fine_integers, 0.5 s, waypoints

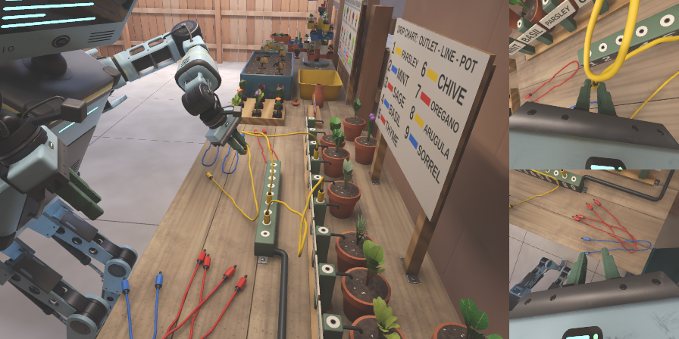R 403 -344 1065, 38 25 -89, 55 -83 1, 27. L 560 184 910, 55 24 -80, -37 -78 -50, 13. Base. Camera 691 -724 1370, -9 86 -50, 99 11 2
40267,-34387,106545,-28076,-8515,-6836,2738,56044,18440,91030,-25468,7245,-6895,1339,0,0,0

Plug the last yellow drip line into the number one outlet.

40264,-34396,106562,-28083,-8514,-6836,2738,58768,20569,92984,-28486,1889,-10782,0,4,19,0
